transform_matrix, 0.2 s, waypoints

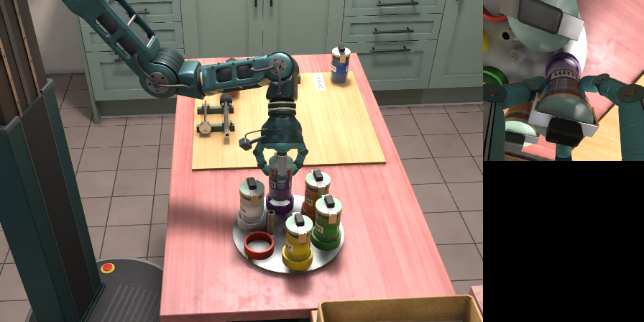R 558 -39 107, 0 1 -100, -21 98 1, 45, tips 0 -31 152, 27 16 152, -27 16 152. Base. Camera 721 -1075 962, -19 77 -61, 97 23 -2
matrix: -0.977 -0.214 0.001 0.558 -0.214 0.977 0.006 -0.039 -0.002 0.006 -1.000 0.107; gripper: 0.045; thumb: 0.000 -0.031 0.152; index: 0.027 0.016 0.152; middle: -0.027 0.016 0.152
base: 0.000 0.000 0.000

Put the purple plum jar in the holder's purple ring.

matrix: -0.977 -0.215 0.002 0.557 -0.215 0.977 0.006 -0.039 -0.003 0.005 -1.000 0.103; gripper: 0.031; thumb: 0.000 -0.005 0.140; index: -0.004 -0.003 0.133; middle: 0.005 -0.003 0.133
